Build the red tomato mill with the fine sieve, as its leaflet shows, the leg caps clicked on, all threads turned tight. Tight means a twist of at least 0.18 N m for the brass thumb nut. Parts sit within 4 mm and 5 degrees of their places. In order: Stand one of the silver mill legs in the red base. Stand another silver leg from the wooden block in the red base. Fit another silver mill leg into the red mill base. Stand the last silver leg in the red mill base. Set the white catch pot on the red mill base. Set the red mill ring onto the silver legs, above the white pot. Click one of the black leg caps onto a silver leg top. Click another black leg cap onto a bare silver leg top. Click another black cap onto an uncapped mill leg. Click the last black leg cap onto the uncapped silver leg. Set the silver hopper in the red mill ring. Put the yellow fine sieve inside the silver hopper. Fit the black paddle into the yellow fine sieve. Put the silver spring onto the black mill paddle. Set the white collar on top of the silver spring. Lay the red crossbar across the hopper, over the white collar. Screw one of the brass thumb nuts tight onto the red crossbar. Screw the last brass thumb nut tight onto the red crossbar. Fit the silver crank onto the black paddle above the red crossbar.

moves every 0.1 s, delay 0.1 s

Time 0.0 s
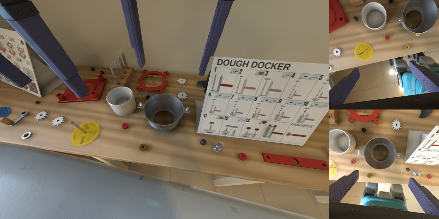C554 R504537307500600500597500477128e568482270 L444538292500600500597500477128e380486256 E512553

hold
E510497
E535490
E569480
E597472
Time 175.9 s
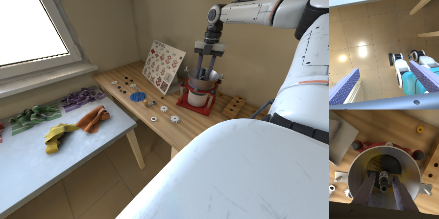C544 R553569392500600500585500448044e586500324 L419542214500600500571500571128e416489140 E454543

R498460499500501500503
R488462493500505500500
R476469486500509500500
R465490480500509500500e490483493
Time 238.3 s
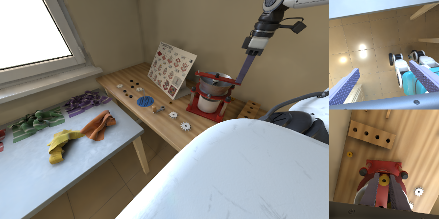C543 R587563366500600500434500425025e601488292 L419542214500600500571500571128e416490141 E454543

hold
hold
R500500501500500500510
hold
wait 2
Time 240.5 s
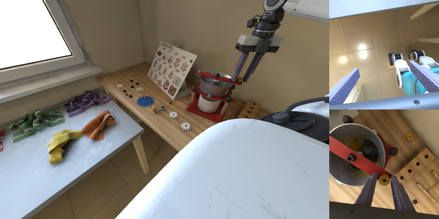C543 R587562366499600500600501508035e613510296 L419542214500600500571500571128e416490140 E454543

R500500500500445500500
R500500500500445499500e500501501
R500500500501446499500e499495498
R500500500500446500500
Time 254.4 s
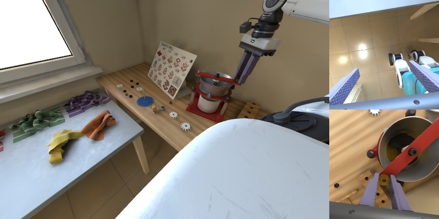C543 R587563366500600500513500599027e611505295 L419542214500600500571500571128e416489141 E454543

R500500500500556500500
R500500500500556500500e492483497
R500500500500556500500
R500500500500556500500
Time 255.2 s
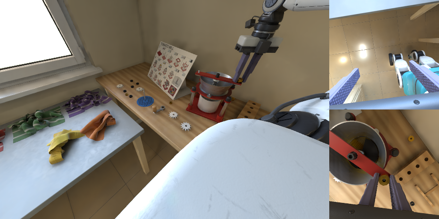C543 R587563366500600500596500473027e604492292 L419542214500600500571500571128e416489141 E454543

R500500500500556500500e500500500
R500500500500556500500e500500500
R499500500500556501500e499499500
R499500500500556501500e501501500
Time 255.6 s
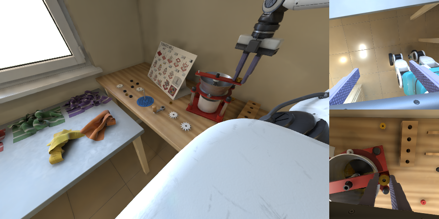C543 R587563366500600500543500410027e603491292 L419542214500600500571500571128e416490141 E454543

R500500500500556500500e502502500
R500500500500556500500e500499500
R500500500500556500500
R500500500500547500500
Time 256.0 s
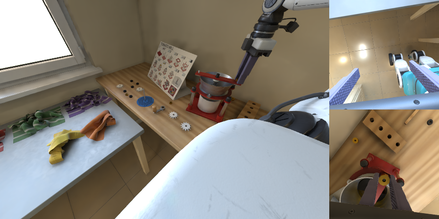C543 R587563366500600500460500408027e602490292 L419542214500600500571500571128e416490140 E454543

R500500500500525500500
R500500500500507500500
hold
hold
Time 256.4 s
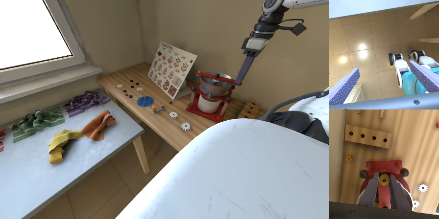C543 R587563366500600500432500427027e601488292 L419543214500600500571500571128e416490140 E454543

R500500500500500500510
R500500500500500500508
hold
hold
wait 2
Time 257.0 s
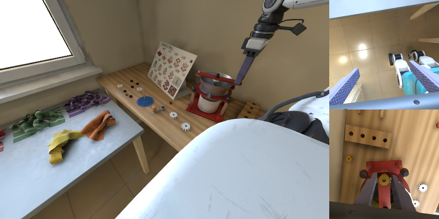C543 R587563366500600500432500427035e601488292 L419543214500600500571500571128e416490140 E454543

R500500500500491500500
R500500500500469500500
R500500500500452500500
R500500500500446500500
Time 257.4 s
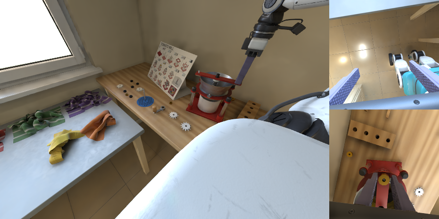C543 R587563366500600500458500409035e604492292 L419543214500600500571500571128e416490140 E454543

R500500500500444500500
R500500500500444500500
R500500500500444500500e507514503
R500500500500444500500
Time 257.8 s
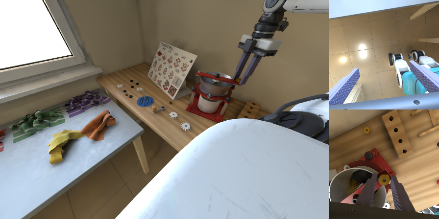C543 R587563366499600500541501409035e609500293 L419543214500600500571500571128e416490140 E454543

R500500500500444499500
R500500500500444499500
R500500500500445500500
R500500500500445500500
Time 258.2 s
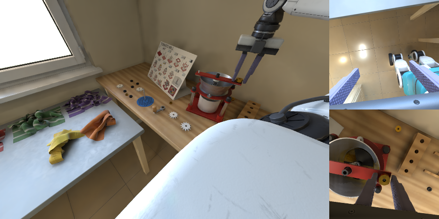C543 R587563365500600500596500471035e612507295 L419542214500600500571500571128e416490140 E454543

R500500500500444499500
R500500500500444499500
R500500500500444500500
R500501500500444500500e501503501
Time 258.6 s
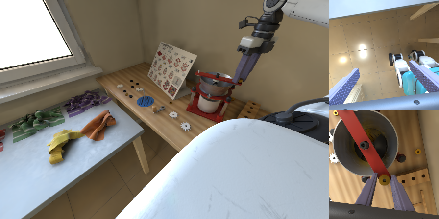C543 R587563366500600500585500553035e613512297 L419542214500600500571500571128e416490140 E454543

R501500500500444500500e499496499
R500500500500444499500
R500500500501444500500e500500500
R500500500500444500500e500498498
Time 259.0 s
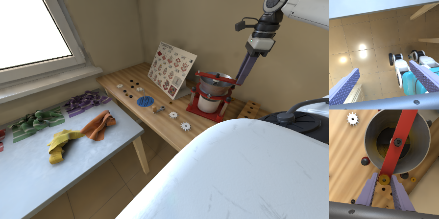C543 R587563366500600500515500599035e613512297 L419542214500600500571500571128e416490141 E454543

R500500500500445500500
R500500500501444500500e500499500
R500500500501453500491e499495498
R500500500500475499500
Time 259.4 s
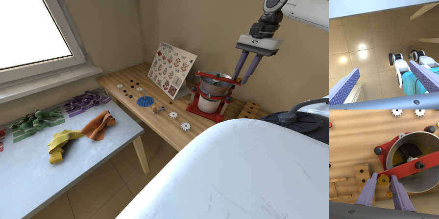C544 R587563365500600500436499577035e613512296 L419542214500600500571500571128e416490140 E454543

R500500500500493500500
R500500500500499500491
hold
hold
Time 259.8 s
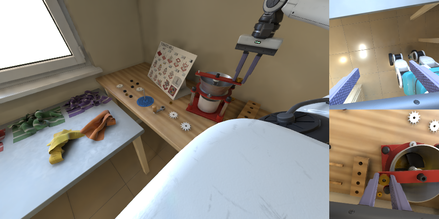C543 R587563365500600500426500568027e613511297 L419542214500600500571500571128e416490141 E454543

R500500500500509500500
R500500500500531500500
R500500500500549500500
R500500500500555500500e496487496
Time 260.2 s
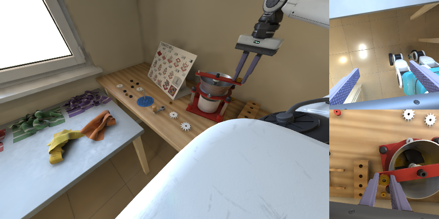C543 R587563365500600500451500587027e613509296 L419542214500600500571500571128e416490141 E454543

R500500500500555500500
R500500500500555500500
R500500500500556500500e494485496
R500500500500556500500
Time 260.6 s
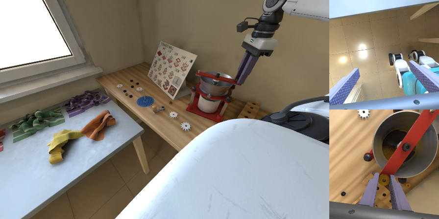C543 R587563366500600500533500594027e610503294 L419542214500600500571500571128e416489141 E454543

R500500500500555500500
R500500500500555501500e492483496
R500500500500556501500
R500500500500556500500
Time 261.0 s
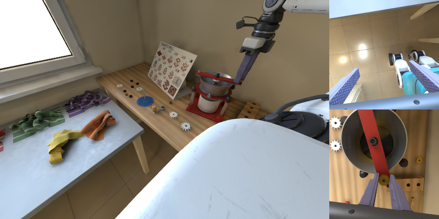C543 R587563366500600500593500537027e607496293 L419542214500600500571500571128e416489141 E454543

R500500500500555500500
R500500500500555500500e493491499
R500500500500547500500
R500500500500525500500
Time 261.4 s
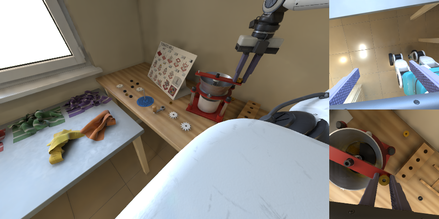C543 R587563366500600501590500457026e603491292 L419542214500600500570500571128e416489141 E454543

hold
hold
R500500500500508501500e502502501
R500500500500516501500e505506501
